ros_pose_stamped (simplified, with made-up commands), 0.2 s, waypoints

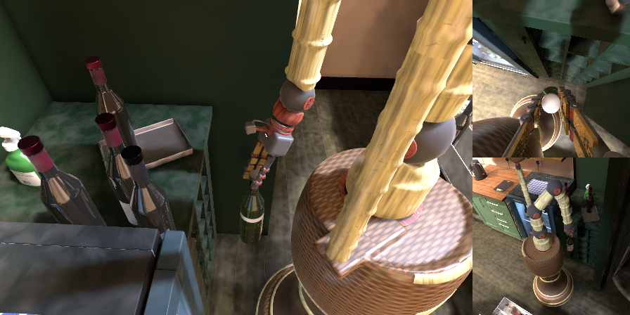R 295 177 883, 5 37 -93, 96 -27 -6, 31. Camera -169 503 1545, 61 -35 -71, -51 -86 -1
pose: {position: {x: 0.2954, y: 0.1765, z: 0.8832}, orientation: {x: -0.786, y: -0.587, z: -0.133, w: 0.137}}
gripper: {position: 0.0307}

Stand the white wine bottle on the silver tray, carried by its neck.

pose: {position: {x: 0.2878, y: 0.1463, z: 0.9093}, orientation: {x: -0.787, y: -0.586, z: -0.134, w: 0.139}}
gripper: {position: 0.0277}
